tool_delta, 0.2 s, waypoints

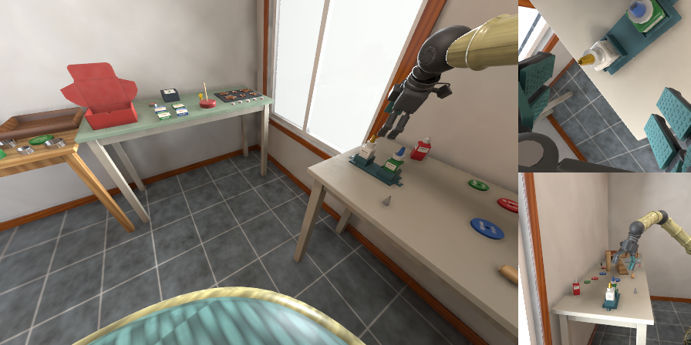R 440 250 562, 14 91 40, -45 42 -79, 99. Base. Camera 1329, 0 64 77, 100 0 0

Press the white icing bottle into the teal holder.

done
